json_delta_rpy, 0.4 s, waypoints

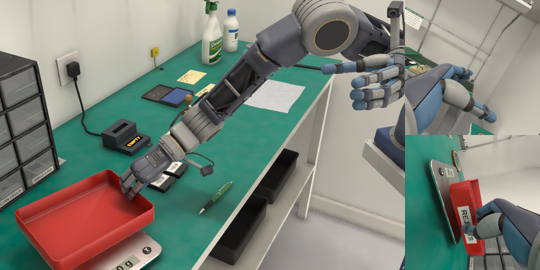R 899 -182 70, 55 -17 -82, 69 65 32, 0, tips 13 32 104, 17 44 105, 3 43 105, -10 42 102. L 618 75 426, 99 -14 -8, -15 -97 -19, 81, tips 13 10 103, 18 -89 104, 3 -89 105, -11 -90 102. Camera 949 533 669, -23 -81 -54, -96 27 1

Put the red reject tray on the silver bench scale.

{"right": {"position": {"x": -0.9, "y": 0.6, "z": -24.2}, "rotation": {"roll": 0.0, "pitch": 0.2, "yaw": 0.7}, "thumb": {"thumb_x": 0.7, "thumb_y": 15.9, "thumb_z": -6.0}, "index": {"index_x": -0.4, "index_y": -7.4, "index_z": -3.7}, "middle": {"middle_x": 0.6, "middle_y": -5.9, "middle_z": -3.2}, "ring": {"ring_x": 0.0, "ring_y": -2.9, "ring_z": -1.9}}, "left": {"position": {"x": -0.2, "y": -0.4, "z": -0.1}}}
